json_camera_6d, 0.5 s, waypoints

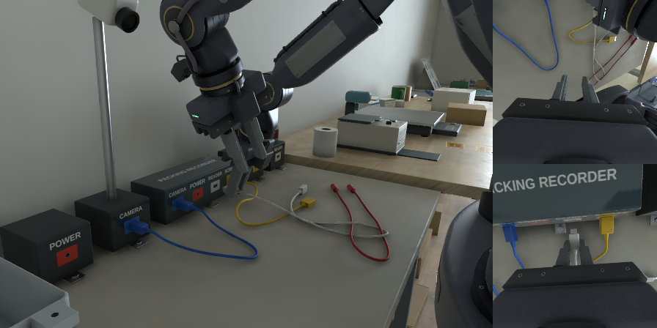R -25 52 821, -31 84 44, 53 -23 82, 17. L 6 -10 605, 31 80 51, 72 -55 42, 28. Base. Camera 322, 2 -96 -29
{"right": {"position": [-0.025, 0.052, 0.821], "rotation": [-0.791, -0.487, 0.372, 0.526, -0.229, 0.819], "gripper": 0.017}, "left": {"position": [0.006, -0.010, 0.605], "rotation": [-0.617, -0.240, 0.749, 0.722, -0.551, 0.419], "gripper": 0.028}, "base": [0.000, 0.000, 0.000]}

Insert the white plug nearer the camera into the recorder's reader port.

{"right": {"position": [-0.042, 0.049, 0.831], "rotation": [-0.791, -0.486, 0.371, 0.526, -0.229, 0.819], "gripper": 0.000}, "left": {"position": [0.006, -0.010, 0.605], "rotation": [-0.617, -0.240, 0.749, 0.722, -0.551, 0.419], "gripper": 0.028}, "base": [0.000, 0.000, 0.000]}
